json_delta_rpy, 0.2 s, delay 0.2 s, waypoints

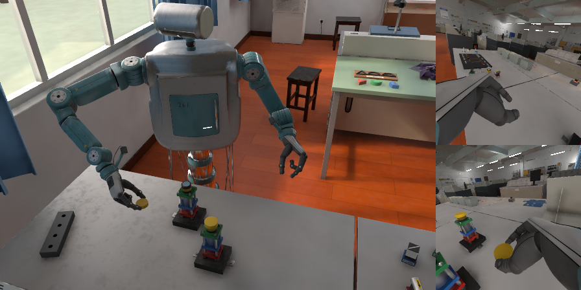R 506 -186 954, 6 74 -67, 100 -8 0, 24, tips 15 19 124, 15 71 125, 7 45 63. L 454 332 1019, 64 -45 -62, -58 -82 0, 11, tips 15 -28 124, 15 -66 125, 6 -44 74. Base. Camera 1403 99 1770, -84 -1 -55, 2 100 -4

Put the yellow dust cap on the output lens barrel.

{"right": {"position": {"x": -2.8, "y": 92.5, "z": 36.1}, "rotation": {"roll": -1.0, "pitch": 0.1, "yaw": -0.3}, "grip": 0.09, "thumb": {"thumb_x": 1.7, "thumb_y": 21.4, "thumb_z": -4.1}, "index": {"index_x": 2.9, "index_y": -18.9, "index_z": -5.2}, "middle": {"middle_x": 0.0, "middle_y": -0.7, "middle_z": 0.0}}, "left": {"position": {"x": -0.3, "y": 0.3, "z": -0.4}, "thumb": {"thumb_x": -0.2, "thumb_y": 0.1, "thumb_z": 0.0}, "index": {"index_x": -0.2, "index_y": 0.3, "index_z": -0.1}, "middle": {"middle_x": -0.5, "middle_y": -0.4, "middle_z": -1.2}}, "base": {"forward": 0.0, "left": -0.2, "turn_left": 0.0}}
